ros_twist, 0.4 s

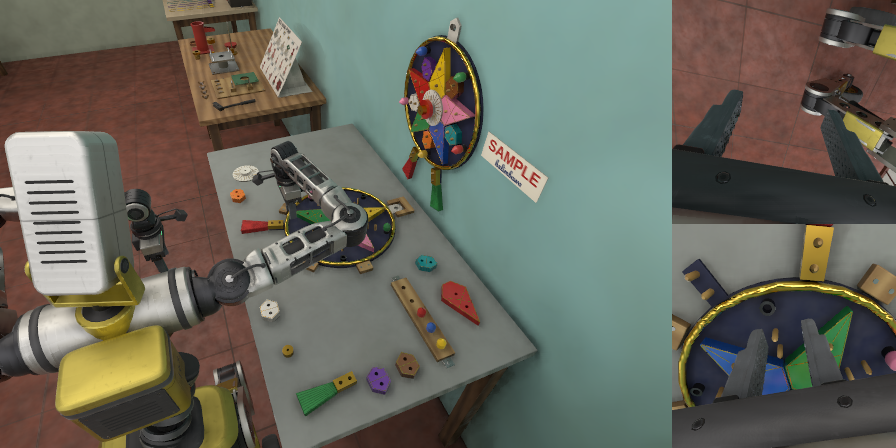R 373 -443 98, 0 0 -100, 100 -2 0, 31. L 311 -60 95, 1 0 -100, -100 3 -1, 70. Base. Camera -491 -245 900, 66 -27 -70, -38 -93 0

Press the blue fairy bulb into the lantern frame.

right_twist: {linear: {x: -0.002, y: -0.002, z: 0.001}, angular: {x: 0.00, y: 0.00, z: 0.00}}
right_gripper: {position: 0.031}
left_twist: {linear: {x: 0.000, y: 0.000, z: 0.000}, angular: {x: 0.00, y: 0.00, z: 0.00}}
left_gripper: {position: 0.070}
cmd_vel: {linear: {x: 0.077, y: -0.003}, angular: {z: -0.230}}
